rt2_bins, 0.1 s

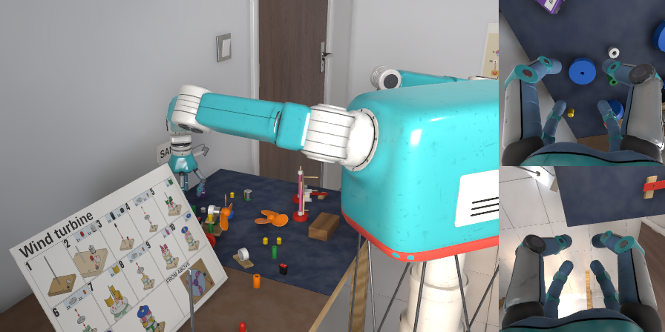R 418 -99 161, 0 1 -100, 98 -18 0, 37, tips 0 -25 123, 25 0 123, 0 25 123, -25 0 123. L 562 457 57, 1 0 -100, -31 -95 0, 68, tips 0 40 123, 40 0 123, 0 -41 123, -41 0 123. Base. Camera -802 737 689, 88 -31 -37, -34 -94 -1

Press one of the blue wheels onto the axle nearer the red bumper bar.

0 128 128 128 128 128 128 180 128 128 128 128 128 128 128 128 128 128 128 128 128 128 121 128 128 128 135 128 127 128 127 128 128 128 129 128 129 128 128 128 128 128
